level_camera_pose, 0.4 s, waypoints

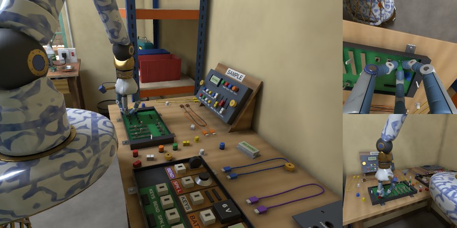R -170 386 811, 0 100 1, 1 -1 100, 10, tips 0 -13 146, 11 6 145, -11 7 146. Base. Camera 426, 1 43 90, 100 -1 0
R458596453500600501501499600010t500500500i500500500m500500500 B500500500

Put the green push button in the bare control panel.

R457598453500600501501499600000t500508496i489494494m511493494
